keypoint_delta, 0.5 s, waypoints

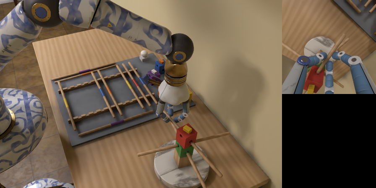R 92 641 579, -1 100 -1, 86 1 52, 15, tips 0 -14 147, 14 9 147, -14 9 147. Base. Camera 807, 0 68 73, 100 0 0

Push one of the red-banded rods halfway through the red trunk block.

R500500501496500497504500502t500499500i502501500m498501500 B500500500
